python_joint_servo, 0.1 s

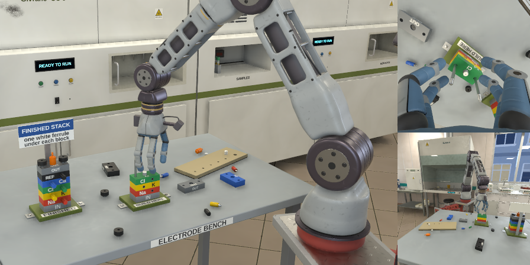R joints 45 28 108 0 44 -103, 657 -370 122, 0 0 -100, 53 85 0, 59, tips 18 -38 146, 18 38 147, -18 36 147, -18 -37 146. Torso joints 398. Base. Camera 900 1036 699, -24 -91 -32, -97 25 3
arm.servo_j([0.783, 0.483, 1.886, -0.003, 0.771, -1.793])
arm.gripper.move(0.059)
arm.move_thumb(0.018, -0.038, 0.146)
arm.move_index(0.018, 0.038, 0.147)
arm.move_middle(-0.018, 0.036, 0.147)
arm.move_ring(-0.018, -0.037, 0.146)
torso.move(0.398)
base.move(0.000, 0.000, 0.000)

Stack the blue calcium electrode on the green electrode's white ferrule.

arm.servo_j([0.838, 0.411, 1.904, -0.003, 0.826, -1.801])
arm.gripper.move(0.058)
arm.move_thumb(0.018, -0.037, 0.146)
arm.move_index(0.018, 0.037, 0.147)
arm.move_middle(-0.018, 0.036, 0.146)
